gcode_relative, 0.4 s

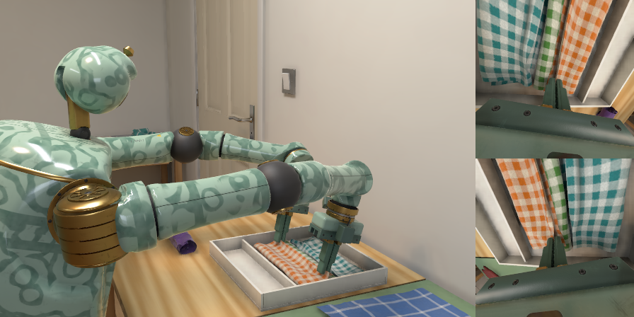R 641 -107 38, -28 5 -96, 96 -3 -28, 2. L 645 100 39, -26 -6 -96, -97 3 26, 2. Base. Camera 18 -980 521, 42 88 -21, 90 -43 -1

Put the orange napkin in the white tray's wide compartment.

T1 G91 G1 X4.2 Y0.5 Z-6.7 A0.0 B0.0 C0.0 S3.3
T2 G91 G1 X3.4 Y0.3 Z-6.2 A-0.2 B-0.6 C0.0 S3.3
